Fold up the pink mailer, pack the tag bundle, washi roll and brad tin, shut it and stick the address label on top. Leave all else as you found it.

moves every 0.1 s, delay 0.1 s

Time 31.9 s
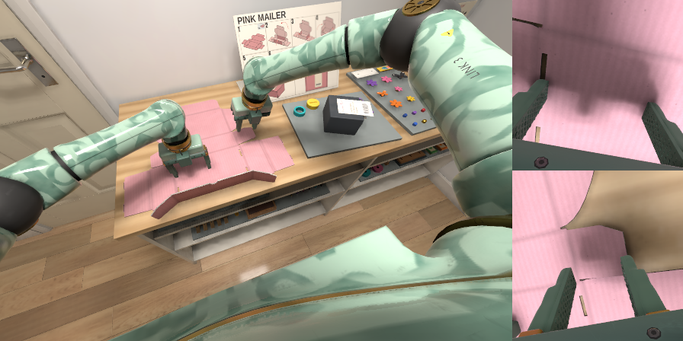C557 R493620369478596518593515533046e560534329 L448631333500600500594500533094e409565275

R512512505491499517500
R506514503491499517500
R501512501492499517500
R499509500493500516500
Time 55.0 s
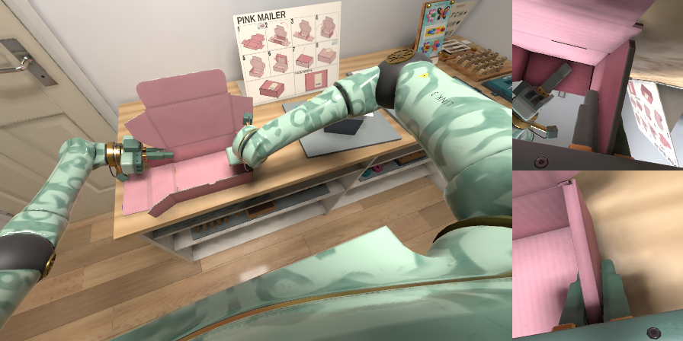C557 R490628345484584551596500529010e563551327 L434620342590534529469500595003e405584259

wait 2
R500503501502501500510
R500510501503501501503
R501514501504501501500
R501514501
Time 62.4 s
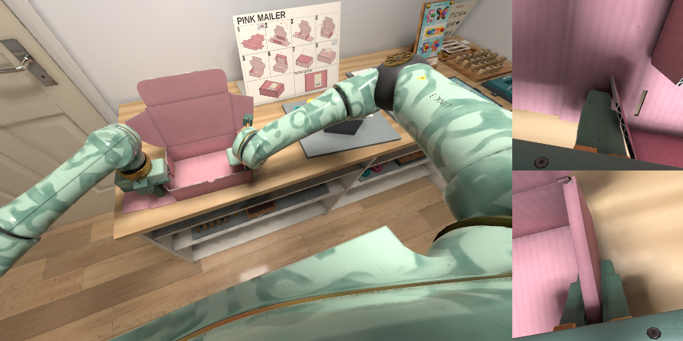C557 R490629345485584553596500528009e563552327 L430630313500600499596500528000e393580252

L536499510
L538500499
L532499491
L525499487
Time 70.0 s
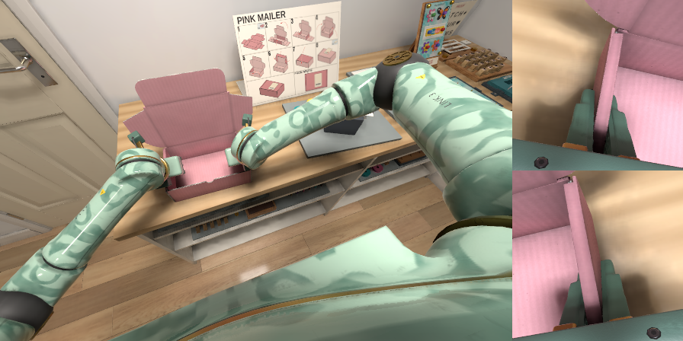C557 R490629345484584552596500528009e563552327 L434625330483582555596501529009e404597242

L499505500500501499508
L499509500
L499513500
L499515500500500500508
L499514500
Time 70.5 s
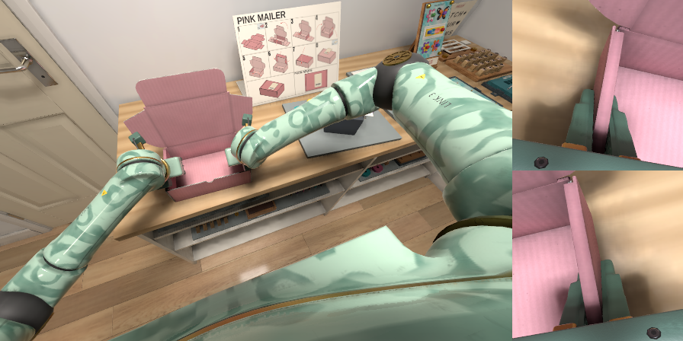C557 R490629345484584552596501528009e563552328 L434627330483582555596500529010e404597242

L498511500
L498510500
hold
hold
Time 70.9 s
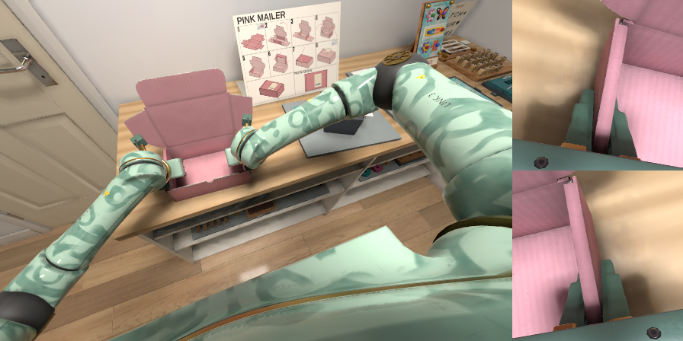C557 R489629345484584552596500528009e562552328 L434628330483583554596500529010e404597242

R501501503 L499504500502501500490
R498499504505499501500 L498500501502500500500
R487499516504495501500 L490499505502496500500
R477499527504491501500 L482500509501492500500
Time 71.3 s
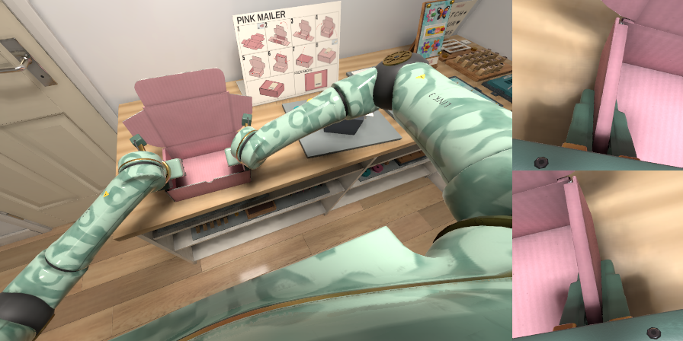C557 R489628346483583553596500529009e563552327 L433628330482582555595500530009e404597241

R482500522503493500500 L486501507500494499500
R492500510 L494501503
L499501501500500500500
L500501500
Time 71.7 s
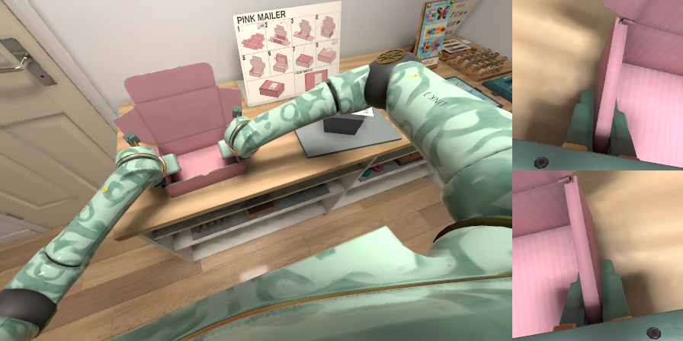C557 R483628352479583552593500537009e559551327 L428628332478582553593500538009e405597242

R500500501502500501500
hold
hold
B500499500
B501492499
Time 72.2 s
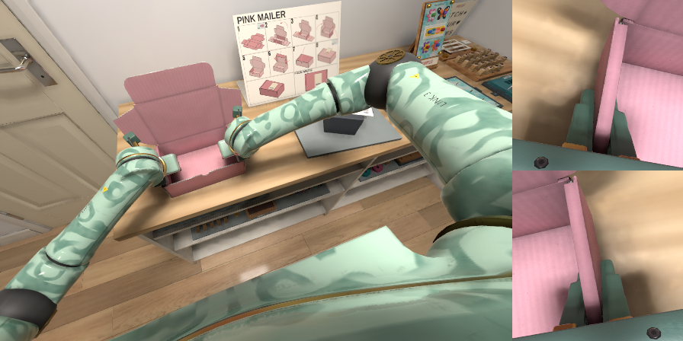C557 R483628352479583552593500537009e560551327 L428628332478581553593501538009e405597242

B503479497
B505464494
B507453492
B508447492
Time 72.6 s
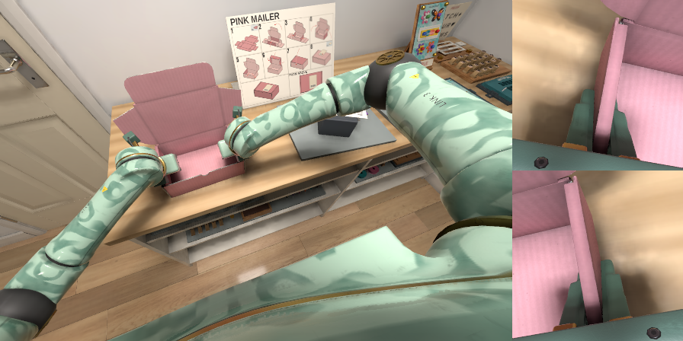C557 R483628352479583552593500537009e560552328 L429628332478582554593501537009e405597243

B508447492
B507452493
R500500501 B505461494
B503475496
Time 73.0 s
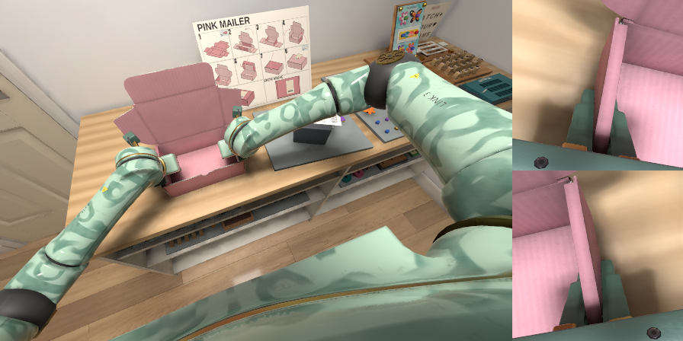C557 R483628352479583552593500537009e559551327 L428628332478582553593501538009e404597242

hold
hold
hold
hold
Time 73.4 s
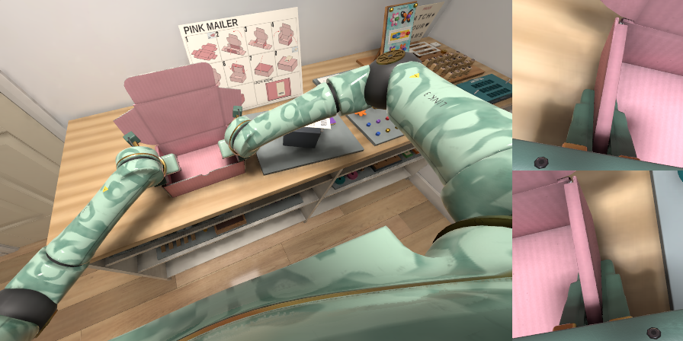C557 R483628352479583552593500537009e560551327 L429628332478582553593501538009e405597242

R502497498500500500540 L502496498500500500531
R503491494500500500540 L503490494
R505475485501500500540 L506476486
R510462478501500500531 L508464478
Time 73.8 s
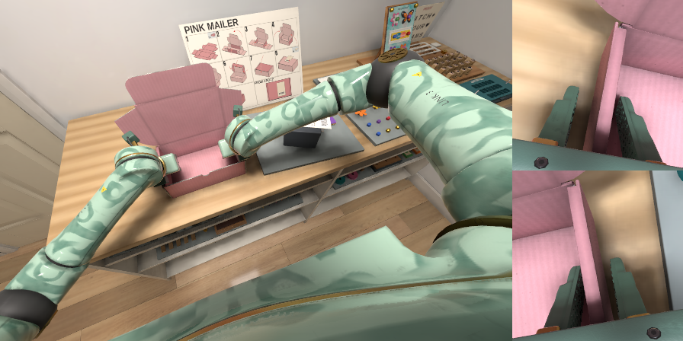C557 R483627351479583551593500537042e561550327 L429626331478582553593501538040e405597242

R515458478498500500500 L505458475498500499500e501501500
R520462484495500498500 L498460477495500498500e501498505
R529469498490500495500 L484465483489500496500e495490512
R538477510486500493500 L472470488483500494500e474469518
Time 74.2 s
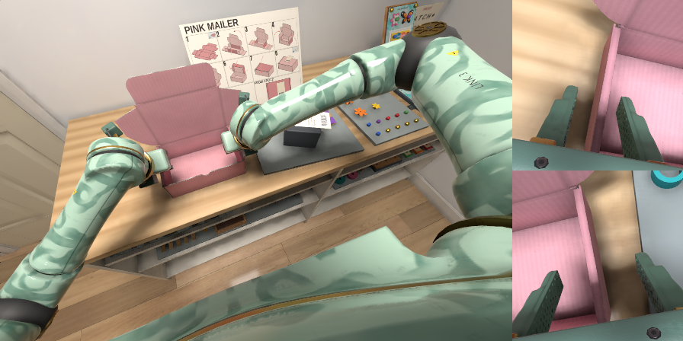C557 R489611343480585549593501537073e568540328 L431610322479583551593500537040e405598241

R543486519487501495500 L469474493481503493500e458452519
R544493523490501497500 L472477497482506494500e458447515
R546498525491501497500 L478483502487515497500e473463509
R546500526492502497500 L483487508493524500500
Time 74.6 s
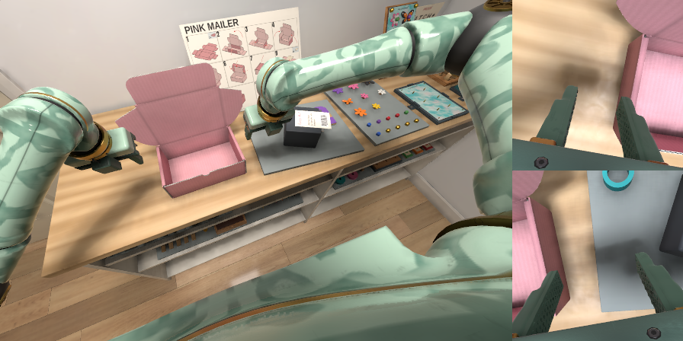C557 R507604350486593534593501537073e584534324 L419599318489595530594501533040e392582248

R546501527492502497500 L487491511496528500500
R545501527493501497500 L490493513497529501500e500493506
R546501526493501497500 L491494513498530501500
R546501526492502496500 L491494513498530501500
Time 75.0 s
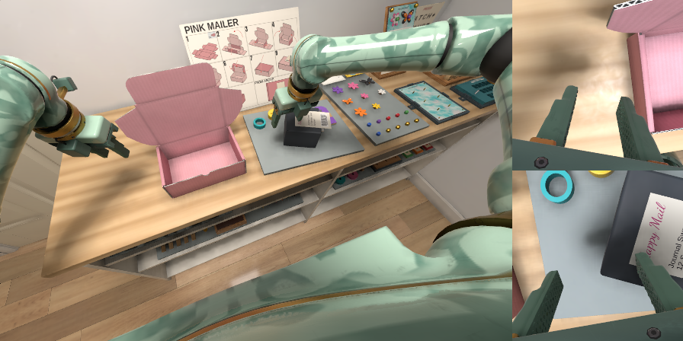C557 R526604361490597523594501535073e595534319 L413595322499597524600502495040e389576250

R545501526492502496500 L492495513497529502500
R545501527493502497500 L492496513497529502500e503489513
R546501526493502497500 L491495513498529502500
R546500526493501497500 L491495512498530501500e504486514
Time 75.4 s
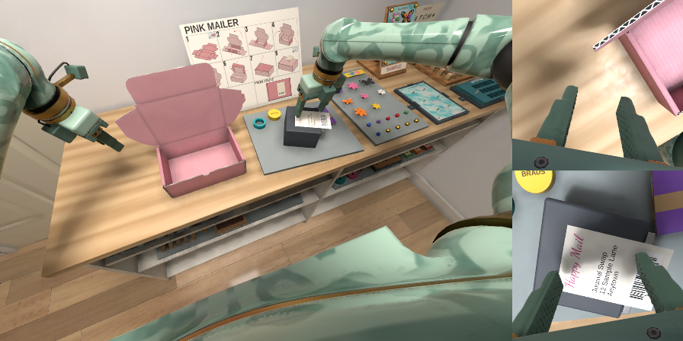C557 R545605372495599512595501533073e599535316 L410593328507598519588502453040e391573256

R545500526493501497500 L491495512497530501500e505484516
R542500525493502497500 L491495513497529502500e505481516
R526500515 L491495513498529502500e507481517
R509499505 L491495511498528501500e508481516
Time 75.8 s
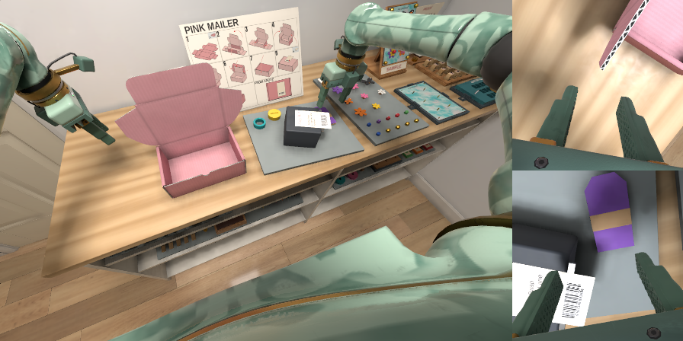C557 R565605383498600501595501531073e596537318 L406591334512599510560500420040e393566262

L495496506499518501500e505488510
R499500499500500499500 L498498502500506501500
R500500500
hold
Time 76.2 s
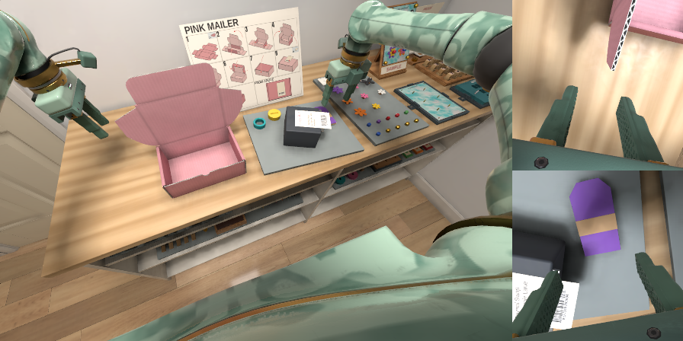C557 R567605384499600500595501530073e595537319 L403590337513599504537499407040e395560267

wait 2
L500499499
hold
L500499499
hold
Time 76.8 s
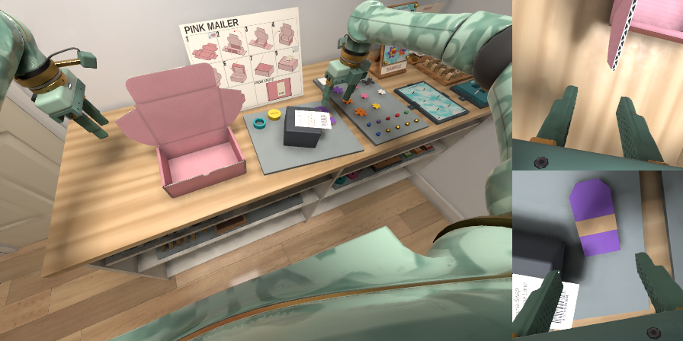C557 R567606385500600500595500530073e595537319 L403590337513599505537499407040e395561267

hold
R498515513500502500500
R496531524500503500500
R496542521500503500500 L500500500
R498543511
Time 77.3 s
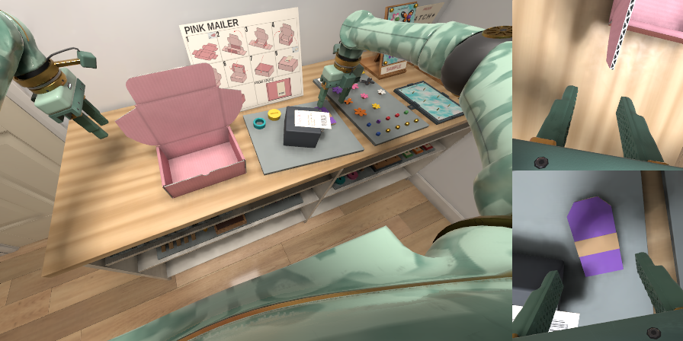C557 R566614391499600499596501528073e588541322 L403590337513599505538499407040e395561267

R500537503
R500528500
R500515500
R500505500
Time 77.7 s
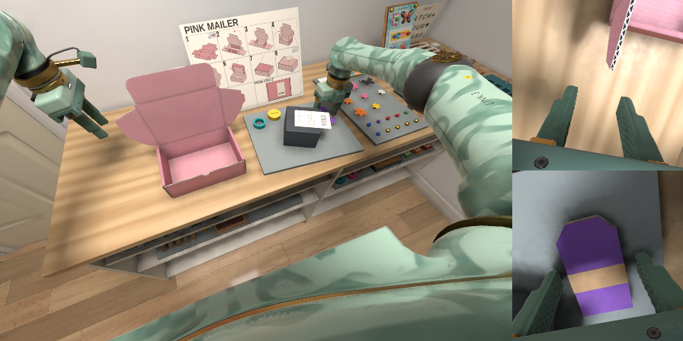C557 R566628392499600499596501527073e578551325 L403589337513599505537499407040e395561267

hold
hold
hold
hold
R500499500500500500472
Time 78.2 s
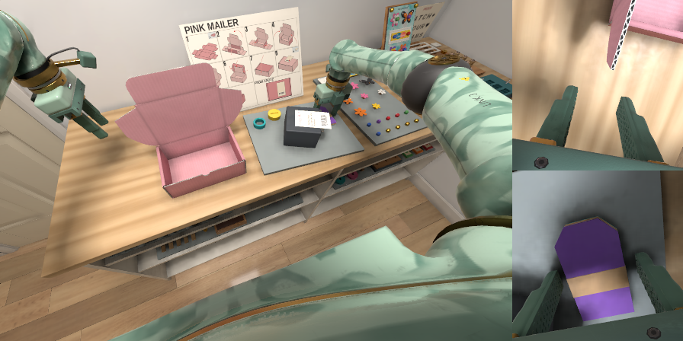C557 R566629392500600499596500527073e578552324 L403590337513599505538499407040e395561267

hold
R500500499
hold
R500486499e507488500
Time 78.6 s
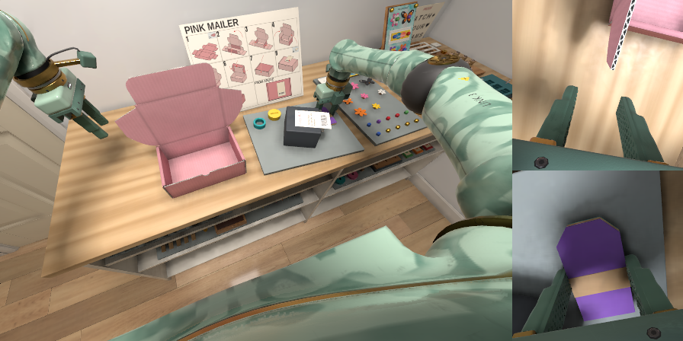C557 R566629392500600500596501527053e578552324 L403590337513599505537499407040e395561267

R500462499e516474498
R501443499e519466497
R500437498500500500500
R491448493
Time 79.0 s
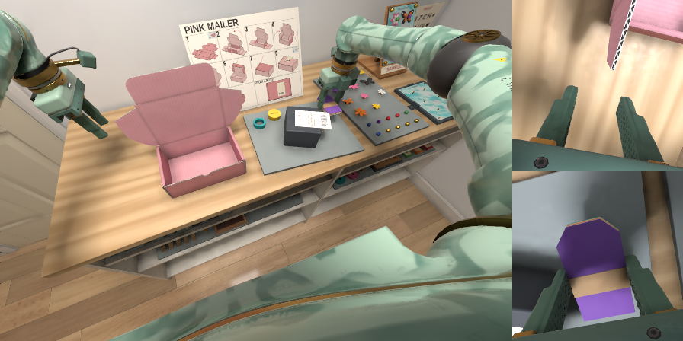C557 R566612392500600500596500527053e583543324 L403589337513599505537499407040e395560267

R475467484
R462486474499499500500
R453497468499498500500
R449501465
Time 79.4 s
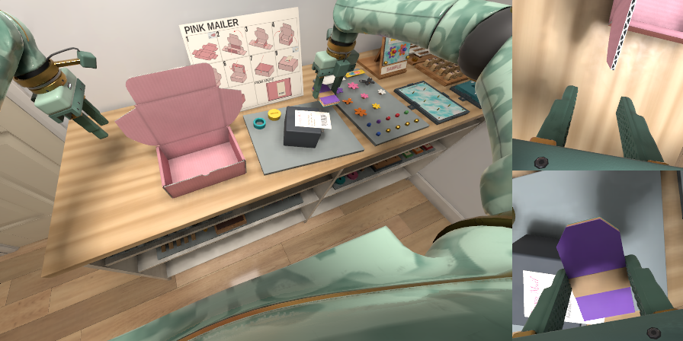C557 R554600385500600500596500528053e589534322 L403590337513599504537499407040e395561267

R447503464500498500500e492493503
R447503465e488493504
R447503465499498501500e482493506
R447504465e478495507
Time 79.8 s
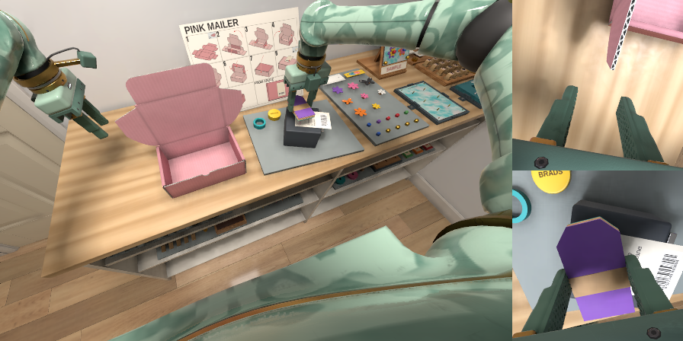C557 R532602371500600501595499530053e586532323 L403590337513599504537499407040e395560267

R447503465499498500500
R448503464500498500500
R448503465
R447503467500498501500
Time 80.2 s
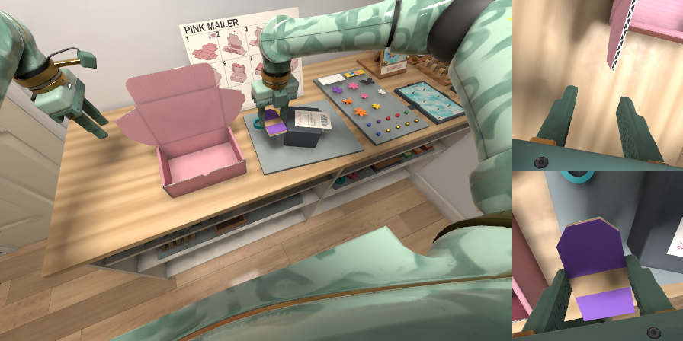C557 R510603356501600500595499532053e575530326 L403590337513599504537499407040e395561267

R446503469
R445502474
R442502479500499500500
R441502483500498500500
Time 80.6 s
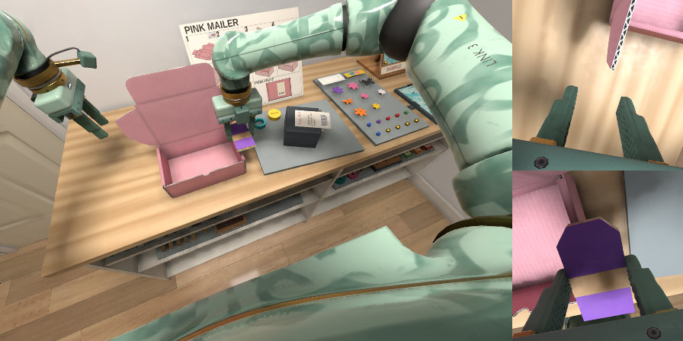C557 R486605344500600500594500534053e557530328 L403590337513599504537499407040e395561267

R440502485
R440501486501498501500
R440501486
R449511488501499501500
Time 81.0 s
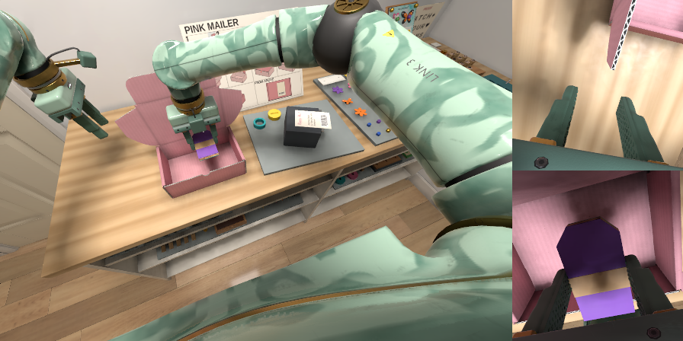C557 R461606338501600499593500536053e532533324 L403590337513599504537499407040e395561267

R465527492
R481540496
R493547499
R499543500
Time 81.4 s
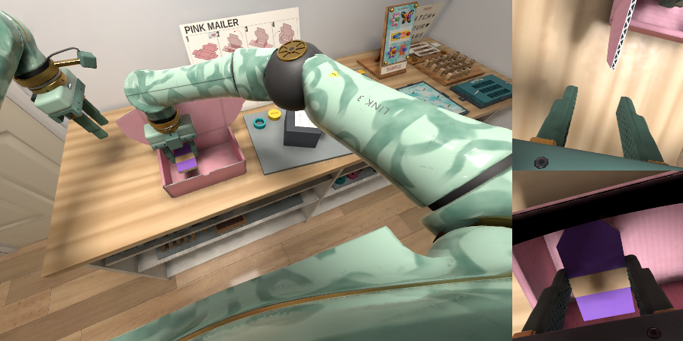C557 R448619334501600499593500536053e515543316 L403590337513599505537499407040e395561267

R501532501
R502519502
R502508501
Re499498500
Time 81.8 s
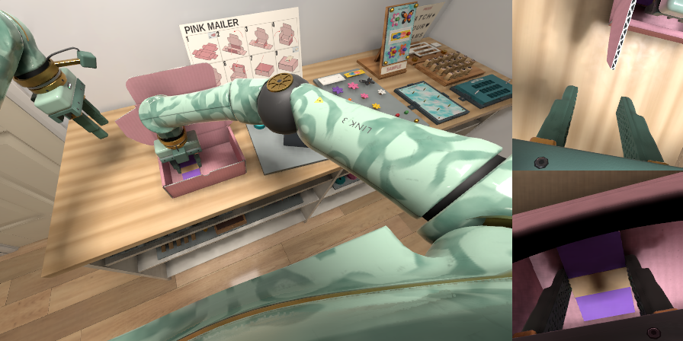C557 R448631335500600500593500537053e513552313 L403590337513599505537499407040e395561267

hold
hold
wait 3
R501499500
hold
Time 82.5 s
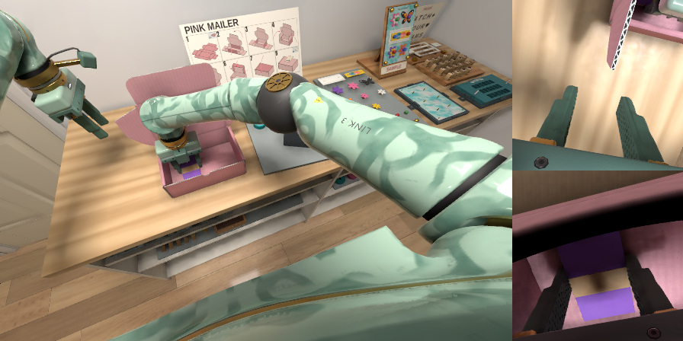C557 R448631335500600500593500537053e513552313 L403590337513599505537499407040e395561267

hold
hold
R500499499500499500515
hold
hold
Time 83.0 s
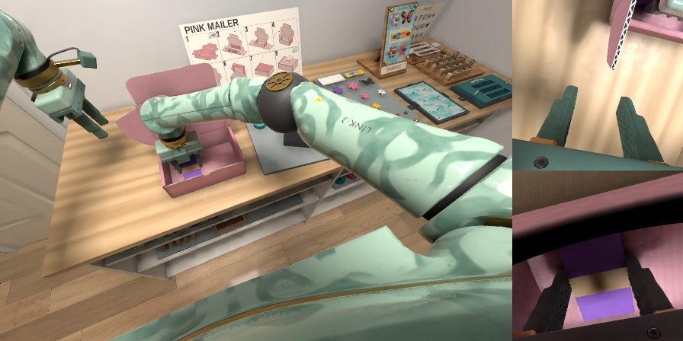C557 R448631335500600500593500537053e513552313 L403590337513599505537499407040e395561267

hold
R501487500
R501464499
R503447500
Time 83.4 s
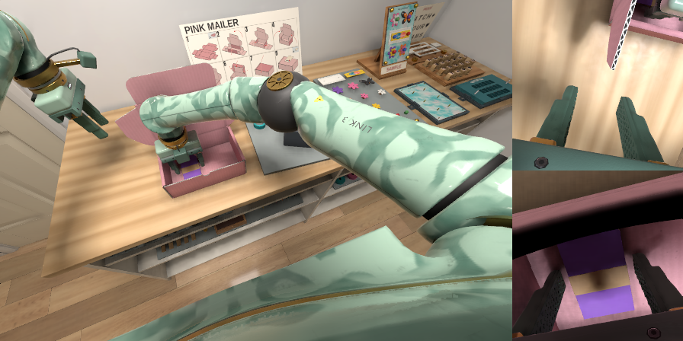C557 R448629335500600500593500537068e513551313 L403590337513599505537499407040e395561267

R506444500
R517456504501498500500e523467514
R534475508502493501500e540475520
R549489511503489502500e554484523
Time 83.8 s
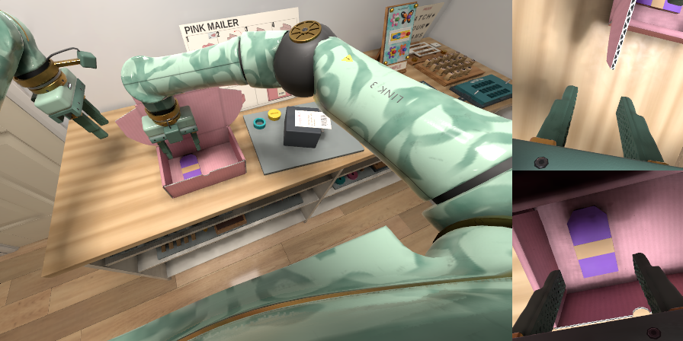C557 R451608336499600501592500539068e520536319 L403590337513599505537499407040e395561267

R556496513504488503500e562489520
R558497514504488503500e564494515
R558498513504488502500
R557499515504487502500
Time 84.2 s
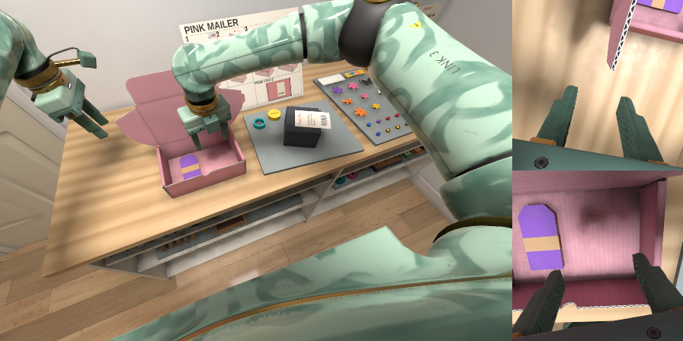C557 R472605341494600507585501553068e545531327 L403590337513599505537499407040e395561267

R556499517504486502500
R555499521503484502500
R552499526501481501500
R547499530500479500500
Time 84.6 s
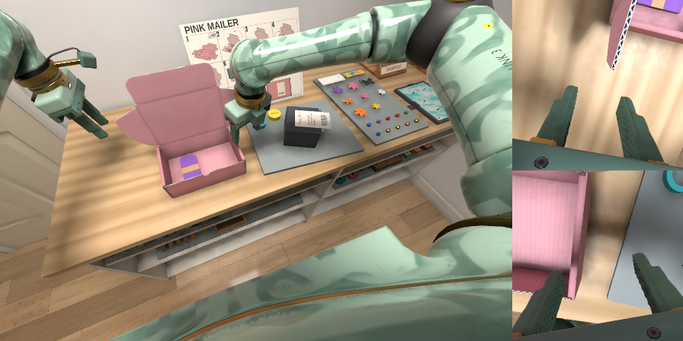C557 R496604348488599511572501570068e571533327 L403590337513599505537499407040e395561267

R541499534500479499500
R529500538500477499500
R514501542500473499500
R501501546501470500500
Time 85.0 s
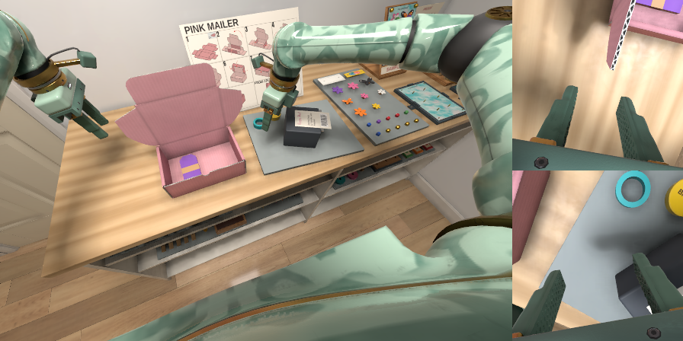C557 R513604362486599507546501589068e583537324 L403590337513599505537499407040e395561267

R493501549501469500500
R493501538501476500500
R496500517
R499499504
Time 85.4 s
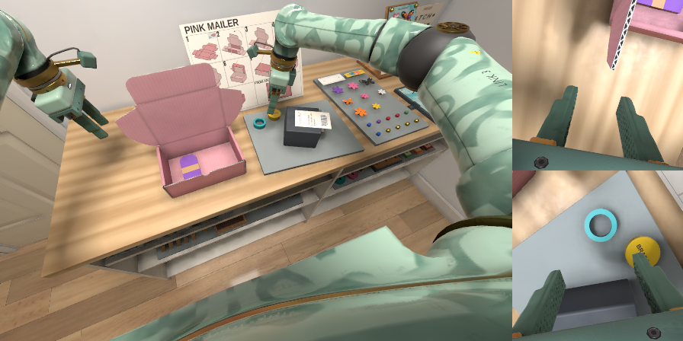C557 R513605381484599500507501600068e570542327 L403590337513599505538499407040e395561266

R499499500501500500500
hold
hold
R488516501501495500497
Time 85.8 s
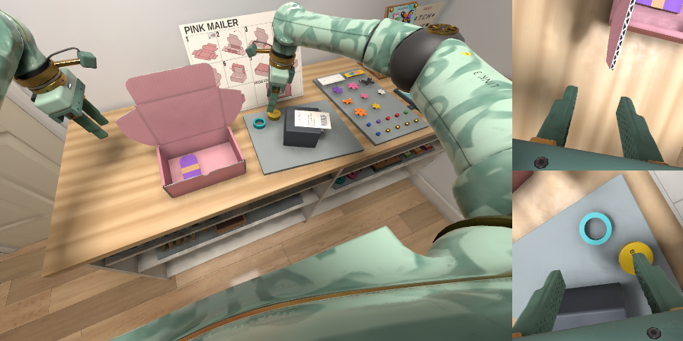C557 R512605382484599500504501600068e568543328 L403590337513599505538499407040e395561267

R478532501501491499500
R478542501501493499500
R486543501501497500500e477520497
R494537500
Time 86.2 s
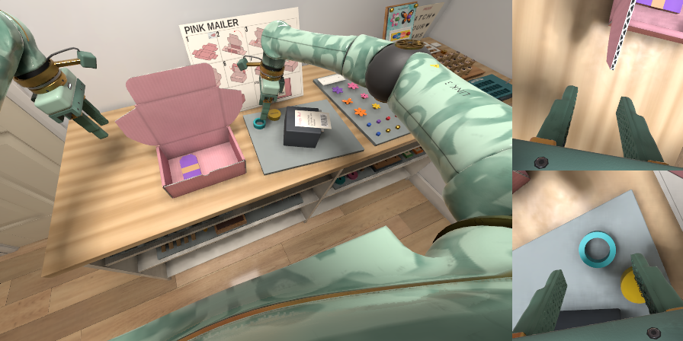C557 R506616383485599499496500600065e559549328 L403590337513599505537499407040e395561267

R498526500
R499514499
hold
R500500499
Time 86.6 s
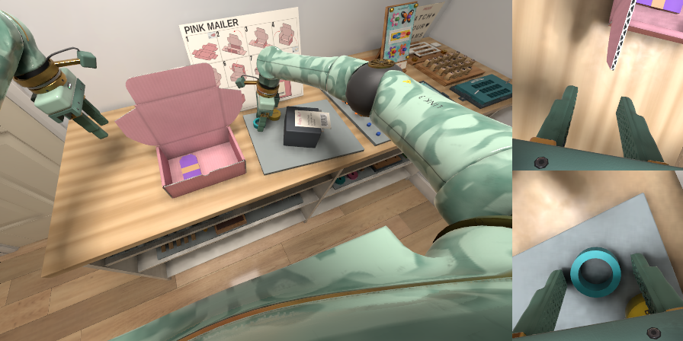C557 R504628383485599499495500600065e554555326 L403590337513599505537499407040e395561267

hold
R501500500500500500472
hold
hold
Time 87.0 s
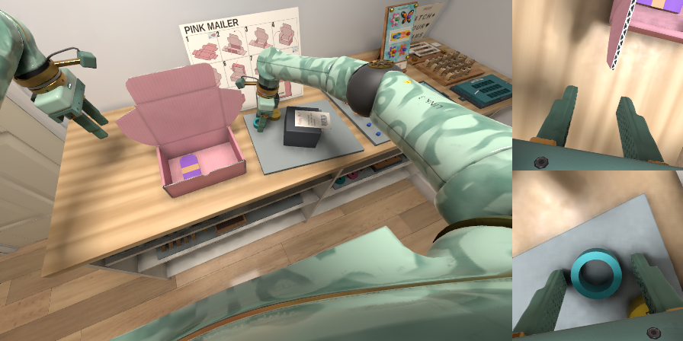C557 R504628383485599500495500600063e554555327 L403590337513599505538499407040e395561267

hold
R500495499
R499474499
R500451499500500500494
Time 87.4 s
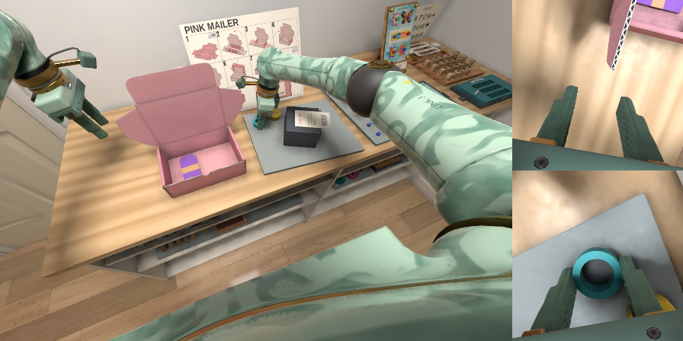C557 R504628383485599500495500600043e554555327 L403590337513599504537499407040e395561267

R502441497
R504446492500502500500
R511465478500513500500e535474500
R519486464499524500500
